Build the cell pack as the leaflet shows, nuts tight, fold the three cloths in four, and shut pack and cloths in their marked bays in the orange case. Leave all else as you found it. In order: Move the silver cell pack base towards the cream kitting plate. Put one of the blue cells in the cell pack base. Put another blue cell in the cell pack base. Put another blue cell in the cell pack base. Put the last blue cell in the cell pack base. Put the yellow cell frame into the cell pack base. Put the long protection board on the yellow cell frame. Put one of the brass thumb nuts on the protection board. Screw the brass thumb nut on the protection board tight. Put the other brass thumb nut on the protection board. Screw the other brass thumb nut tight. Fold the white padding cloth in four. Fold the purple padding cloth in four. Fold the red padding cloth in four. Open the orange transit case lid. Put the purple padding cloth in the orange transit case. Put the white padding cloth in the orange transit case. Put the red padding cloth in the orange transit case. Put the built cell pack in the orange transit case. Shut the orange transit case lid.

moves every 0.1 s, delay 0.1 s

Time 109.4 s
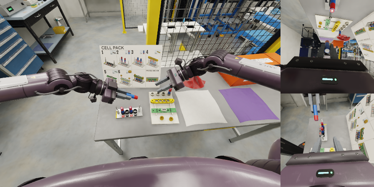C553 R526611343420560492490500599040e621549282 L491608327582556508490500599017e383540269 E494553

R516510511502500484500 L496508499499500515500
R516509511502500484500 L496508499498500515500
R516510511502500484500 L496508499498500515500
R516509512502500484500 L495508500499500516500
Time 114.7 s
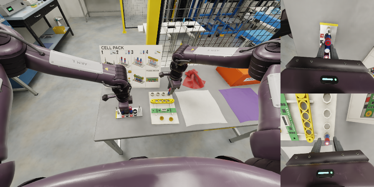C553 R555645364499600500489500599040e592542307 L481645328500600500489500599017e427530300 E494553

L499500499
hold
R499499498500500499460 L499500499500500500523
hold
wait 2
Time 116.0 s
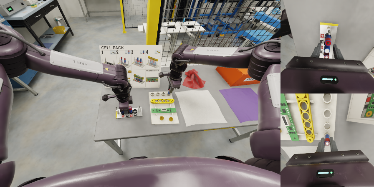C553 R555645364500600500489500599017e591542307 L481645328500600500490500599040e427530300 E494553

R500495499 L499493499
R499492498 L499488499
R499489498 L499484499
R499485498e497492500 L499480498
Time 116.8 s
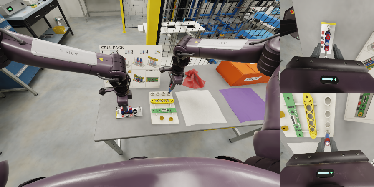C553 R555634364500600500489500599017e593537305 L481631328500600500490500599040e425523296 E494553

R488477491499500507500 L500483498501500493500
R483483489499500511500 L500487498501500489500e476498489
R480487487498500513500 L500489498501500486500
R479489486498500515500 L500490498502500485500
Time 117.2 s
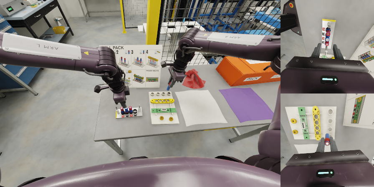C553 R548624359484599498489500599017e600534301 L482624327516599501490500599040e413521290 E494553

R478490486498500516500 L500491498502500485500
R478490486498500516500 L500491498502500484500
R478490485498500516500 L500490498502500483500
R478490485498500516500 L500490498502500484500
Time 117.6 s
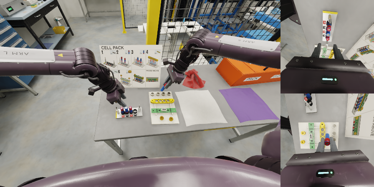C553 R540621354464593496489500599017e606537297 L482621327536593504490500599040e402525284 E494553

R478489486498500517500 L500490498502500484500
R479489486499500517500 L500490498501500484500
R480489486499500516500e513509489 L500489498501500484500
R479489486498500516500 L501489498502500484500
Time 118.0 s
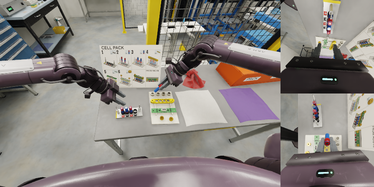C553 R530616349442581494490500599017e613543291 L482616327558581506489500599040e389532275 E494553

R479488486498500516500 L500489498502500484500e485514483
R479488486498500516500 L499489497501500484500e486513483
R480488486498500516500 L500488498502500484500
R481489486498500516500 L500488498502500484500
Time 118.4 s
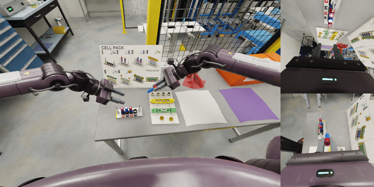C553 R521612343424565492489500599017e618547287 L482612327576565508489500599040e382539267 E494553

R480488486499501517500 L499488498502500483500
R480487486499500517500 L499488498502500483500
R481487486498500516500 L499488498502500484500
R481488487498500516500 L498488498502500484500
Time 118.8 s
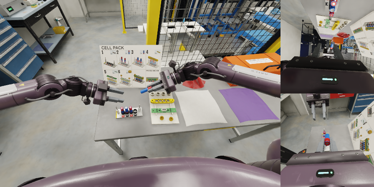C553 R511606337409541490490500599017e621555282 L482606326591541509490500599040e377547259 E494553

R481488487498500516500 L498488498502500484500
R482487486499500516500 L498488498502500484500
R482487486499500516500 L498487497502500484500
R483488487498500516500 L498488497501500485500
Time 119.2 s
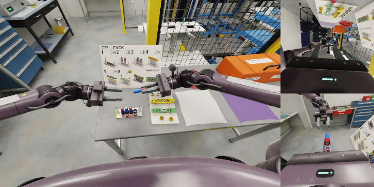C553 R504601332403521490490500599017e621559281 L481601326597521510490500599040e376551256 E494553

R485490488498500514500 L498489498501500486500
R489492491499501511500 L498492498501500489500
R493494493499501508500 L499495498501500493500
R497496495500500504500e497501504 L500496498501500496500
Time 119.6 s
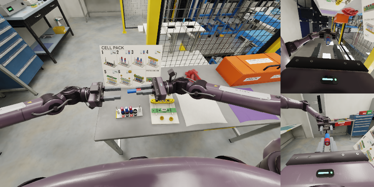C553 R498597328401502490490500600017e620565281 L480597325599502510490500599040e376556255 E494553

L501498498e502499505
R500499499 L504499499
L507499500
L511500500
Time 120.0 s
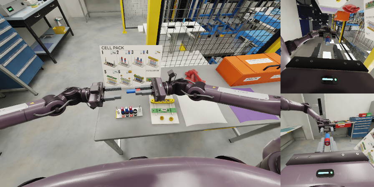C553 R497597327401500490490500599017e620565282 L482597325599500510490500599040e376557257 E494553

L514499500
L517499501
L517500501
L516500501
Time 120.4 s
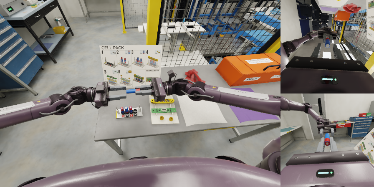C553 R497597327401500490490500599017e620565282 L488597326599500510490500599040e377558260 E494553

L514499500
L510499499
L506500499
L503500499
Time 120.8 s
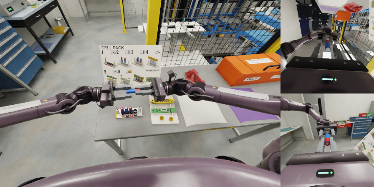C553 R497597327401500490490500599017e620565282 L493597326599500510490500599040e379559264 E494553

hold
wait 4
R501500499
L500499499
hold
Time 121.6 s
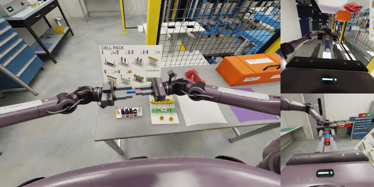C553 R497597327401500490490500599017e620565282 L494597327599500510490500599040e380559264 E494553

hold
L500499499500500500460
hold
hold
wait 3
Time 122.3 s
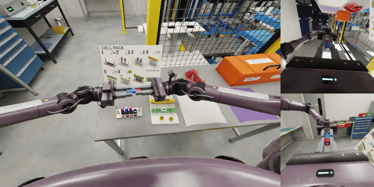C553 R497597327401500490490500599017e620565282 L493597327599500510490500599017e380559264 E494553

hold
R500499499
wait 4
L501500498
hold
hold
R500499499500500500523
hold
hold
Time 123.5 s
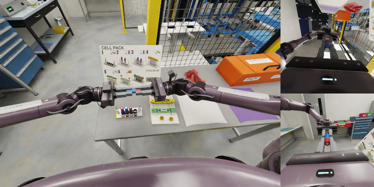C553 R497597327401500489489500599017e620565282 L494597327599500511489500599017e380559264 E494553

hold
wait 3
R500499499
hold
hold
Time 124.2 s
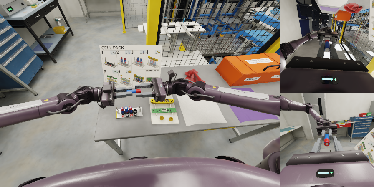C553 R497597327401500490490500599040e620565282 L494597327599500510490500599017e380559264 E494553

hold
R502499499
R506499499
R511499500
R515500500
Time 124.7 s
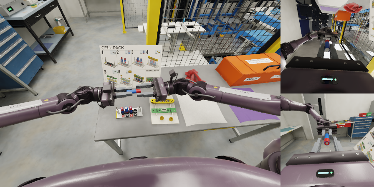C553 R499597327401500490490500599040e621565281 L494597327599500510490500599017e380559264 E494553

R518501501500500499500
R519502502500500497500 L500500499500500501500
R517504503501500494500 L501501499500500504500
R514506504501501491500 L501503499499500507500
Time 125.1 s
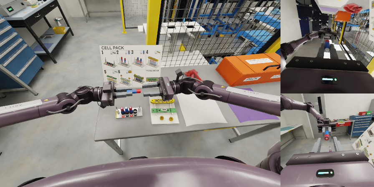C553 R507598328401504490490500599040e623563277 L494597327599501510490500599017e380559264 E494553

R511508505501501488500 L501505499499500510500
R509510505501500486503 L501507500499500512500e501485505
R509511505501500485500 L501508500499500514500
R510511506501501484500 L501508500498500516500
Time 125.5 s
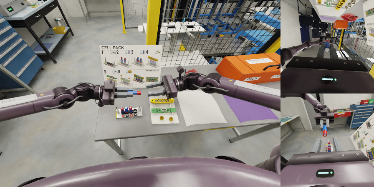C553 R512602331404525491491501600043e625558276 L494600327597520510490500599017e380552265 E494553

R510511505501501484500 L501508500498500516500
R509511505501500484500 L501508499498500515500
R510511505501500484500 L500508499499500515500
R510510506501501484500 L499508500499500516500
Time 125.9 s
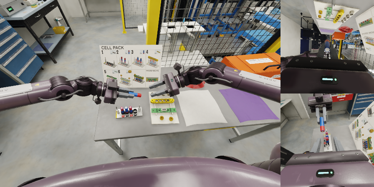C553 R517608334412547492492502600043e624554278 L495604327590543510489500599017e381546268 E494553

R510510506501501484503 L500508500498500516500
R511510506501500484500e492488513 L500507500498500515500e513480516
R511510505501500484500 L500507500499500515500
R511510505502501484504 L499507500499500516500
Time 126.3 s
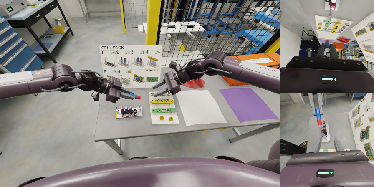C553 R521612337424565493493502600043e622551281 L495608328579561508490500599017e385540272 E494553

R511510505502501485500 L499507499498500516500
R511509505501500485500 L499507499498500515500
R511509506501500484500 L499507500499500515500
R511509506501501484500 L498506500499500516500
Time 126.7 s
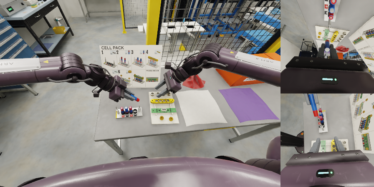C553 R527617340444583496495501600047e616546288 L494612328560580506490500599017e394530280 E494553

R512509505501501484500 L498506500498500516500
R512509505501501484503 L498506500498500515500e530482516
R512509505501501484500e481488517 L498506499499500515500
R511508505501500485504e479486517 L498506499499500515500
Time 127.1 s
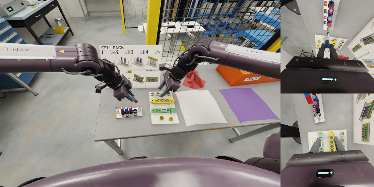C553 R532621343462593497496502600047e612543292 L493614328542591504490500599017e403524285 E494553

R511507505501500485500e478489517 L498505499498500515500
R512508505501501484500 L498505499498500516500
R512508505502501485500 L498506499498500516500
R510509505502500486500 L498506500499500515500
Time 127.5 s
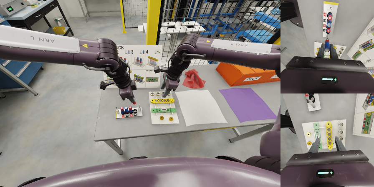C553 R538625346487599499498500600051e602537300 L493618328516599501489501599017e422517292 E494553

R508512503501500489500e478493513 L499507500499500512500
R505514501500501493500e482494510 L500510499499500510500
R502516500501501496500e488500507 L501514498499500506500
R500517499501500498500 L503516499500501503500
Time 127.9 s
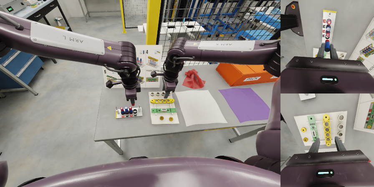C553 R541631347499600500498500600051e596536303 L493622329502600500489500599017e432516295 E494553

R499514499 L503517500
R499509499 L502517499
R499505498 L501515498
R499501499 L500513499
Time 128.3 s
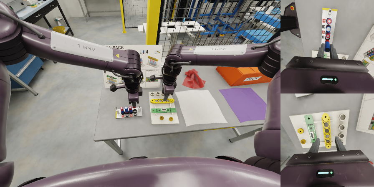C553 R541637347500600500498500600051e594538305 L494630329500600500490500600017e437521298 E494553

L500512499
L499512499e506506503
L499511499
L500508498
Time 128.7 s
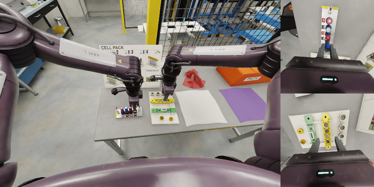C553 R541637347500600500498500600051e594538305 L494635329500600500490500600017e438523299 E494553

L499506498
L498503499
L499501499
hold
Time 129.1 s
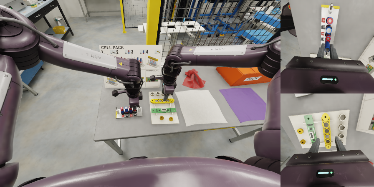C553 R541637347500600500498500600051e594538305 L495637329500600500490500600017e439525300 E494553

hold
L499499499
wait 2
L498499499
R498499498
L498499499
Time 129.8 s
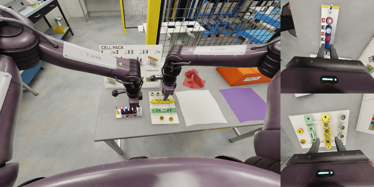C553 R541637347500600500498500600051e594538305 L494638329500600500490500600017e438525300 E494553

hold
L499499499
hold
R500500499
R500502499 L500500499
R499505499 L500501499
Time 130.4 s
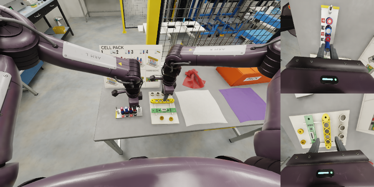C553 R541637347500600500498500600051e594538305 L494637329500600500490500600017e438525300 E494553

R499508499 L500502499
R499510499 L500503499
R499512499 L501505499
R499513499 L500506498
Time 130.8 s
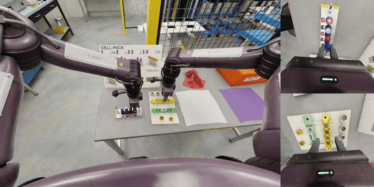C553 R541640347500600500498500600051e594540306 L495639329500600500490500600017e439526300 E494553

R499513499 L499506498
R499512499 L499506499
R499511498 L500505499
R499509498 L500505499
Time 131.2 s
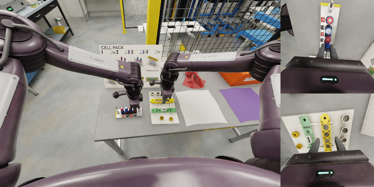C553 R540646347500600500498500600051e593543307 L495642329500600500490500600017e440528301 E494553

R500508499 L499504499
R500507499 L499503499
R499505499 L499502499
R499503499 L499502498
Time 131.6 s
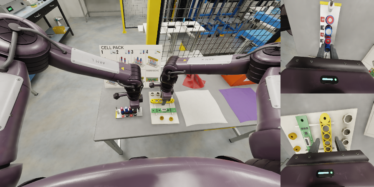C553 R541651347500600500498500600051e592545307 L495644329500600500490500600017e440530302 E494553

R499502498
hold
R499500499
hold
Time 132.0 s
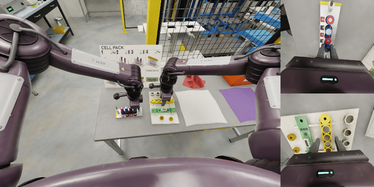C553 R540652347500600500498500600051e592546308 L495644329500600500490500600017e440530302 E494553

hold
R500499499500500500460 L499502499500500500523
R500499499500500500460
R499499499500500500460
R499499499500500500460
R499499499500500500467
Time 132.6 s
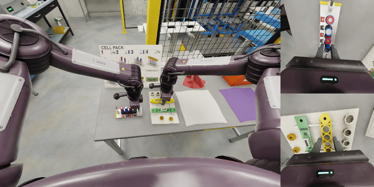C553 R540652348500600500498500600033e592546308 L495644329500600500490500600029e440530302 E494553

hold
hold
hold
hold
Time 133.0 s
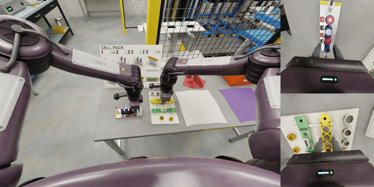C553 R540652347500600500498500600031e592546307 L495645329500600500490500600040e440530302 E494553

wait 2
L499496498
L499493498
L499488499
L500484499
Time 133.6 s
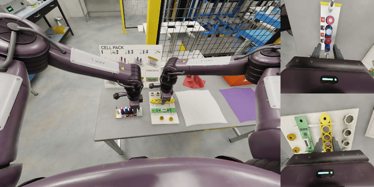C553 R540652347500600500498500600031e592546307 L495642329500600500490500600040e440528301 E494553

L500480499
L499478499e499486495
L499478499
L499478499
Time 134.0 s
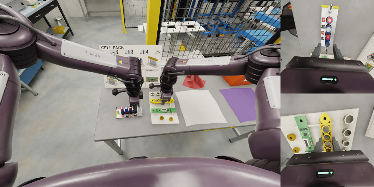C553 R540652347500600500498500600031e592546307 L495634329500600500490500600040e439524300 E494553

L497482498500503499500
L495486498501507498503
L494490499501510496500
L493494498501513495504
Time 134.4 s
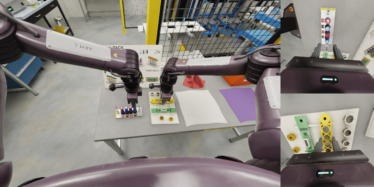C553 R540652347500600500498500600031e592546307 L494627329503600501497499600040e435519297 E494553

L493497498502515495500
L492498498503516495500
L491498498502516495500e485496494
L492497497502516494504e486496493
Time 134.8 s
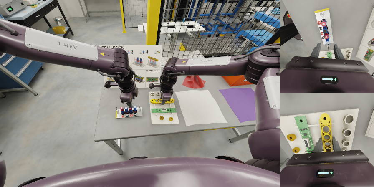C553 R540652347500600500498500600031e592546307 L491626329511599502520496598044e428518295 E494553

L492497497503516494500e483498493
L492498498503516495500e481503495
L492498498504516495500e482506496
L492499498504515495503e480508495
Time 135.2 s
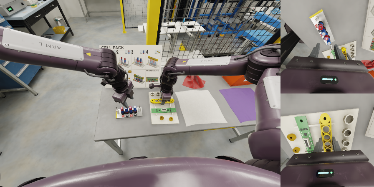C553 R540652347500600500498500600031e592546307 L487625328520598503546488588048e418517291 E494553

L492499498504515495500e479511495
L493499498505516495500e478512495
L492498498505516495500e479509493
L492498498505515495504e481510493
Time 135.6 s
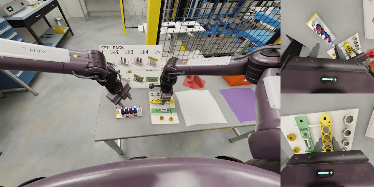C553 R541652347500600500498500600031e592546307 L484625328528596504562479575051e411520289 E494553

L493499498505515495500e481513493
L493499498506515495500e480514492
L492499498507515495500
L492500498507515495504e484510491
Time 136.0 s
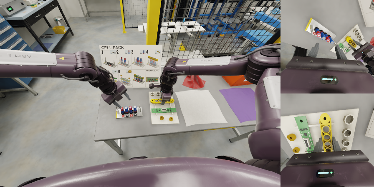C553 R541652347500600500498500600031e592546307 L481624327537593505577466554055e400526283 E494553

L492500498507515495500e485510491
L493500498507515495500e485511491
L493501498508514495500
L493501498508514495503e488511491
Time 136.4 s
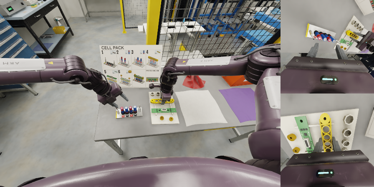C553 R541652347500600500498500600031e592546308 L478625327544590505584457534059e395529280 E494553

L492500498508514495500e487514490
L492500498508514495500e487516490
L492501498509514496500e490512491
L493501499510513496504
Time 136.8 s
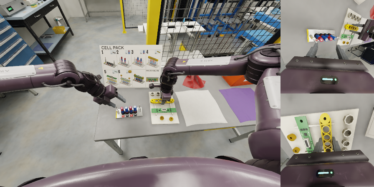C553 R541652347500600500498500600031e592546308 L475625327552585506585448509062e388535275 E494553

L493501498510513495500e491510490
L493502498510513495500e492513491
L493503498510513496500e494511493
L493502498510513496503e493508492
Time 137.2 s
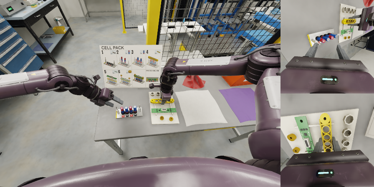C553 R541652347500600500498500600031e592546308 L471626327560580507579442481066e383540268 E494553

L493502498510513495500e494510492
L492502498511513495500e494512491
L493502498511512496500
L493502499512511496504
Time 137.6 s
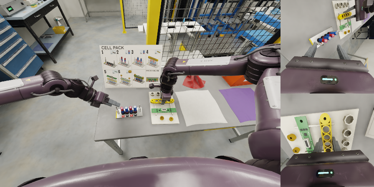C553 R541652347500600500498500600031e592546308 L468627326566575507570442459069e380544265 E494553

L493503498512511496500
L493504498512511496500
L492504498512511496500
L493504498513511495504e497509494
